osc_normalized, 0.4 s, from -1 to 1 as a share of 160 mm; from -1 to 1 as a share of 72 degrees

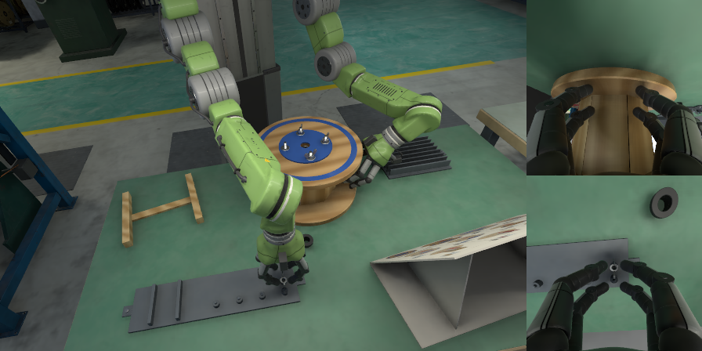R 585 -198 52, 0 0 -100, 34 94 0, 17, tips 19 -16 147, 18 16 147, -18 16 147, -18 -16 146. L 387 116 44, -27 -64 -72, 92 -39 -1, 60, tips 18 38 147, 18 -38 147, -18 -38 147, -18 38 147. Base. Camera 887 -326 660, -68 25 -68, 42 90 -9

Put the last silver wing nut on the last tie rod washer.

[-0.029, 0.012, -0.132, 0.000, 0.000, 0.007, 0.73, 0.000, 0.000, 0.000, 0.000, 0.000, 0.000, 0.000, 0.000, 0.000, 0.000, 0.000, 0.000, 0.000, 0.000, 0.000, 0.000, 0.000, 0.000, 0.04, 0.000, 0.000, 0.000, 0.000, 0.000, 0.000, 0.000, 0.000, 0.000, 0.000, 0.000, 0.000, 0.000, 0.000, 0.000]
